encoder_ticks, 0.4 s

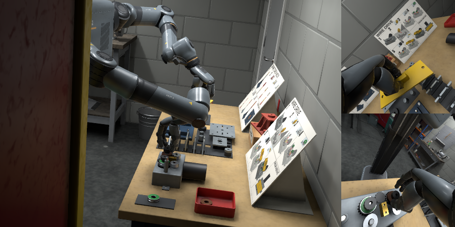R joints 60 46 -76 67 -66 88 59, 484 -125 947, -2 -1 -100, -85 53 1, 32, tips 17 23 123, 26 72 125, 6 71 125, -13 40 66. L joints 50 84 -72 136 33 -59 81, 507 192 1045, 0 -1 -100, -100 5 0, 7, tips 17 -34 123, 24 -57 125, 6 -57 125, -14 -43 56. Torso joints 773. Base. Camera 928 -1528 1534, -29 91 -30, 94 33 10
2729,2567,1183,2811,1298,3045,2714,32,17,23,123,26,72,125,6,71,125,-13,40,66,2612,3002,1228,3597,2425,1373,2964,7,17,-34,123,24,-57,125,6,-57,125,-14,-43,56,773,0,0,2048

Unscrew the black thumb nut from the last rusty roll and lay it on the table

2669,2629,1217,2879,1325,2911,2872,32,17,23,123,26,72,125,6,71,124,-13,40,66,2612,3001,1228,3596,2426,1373,2963,0,22,-73,102,22,-34,114,6,-39,114,-13,-43,56,774,0,0,2048
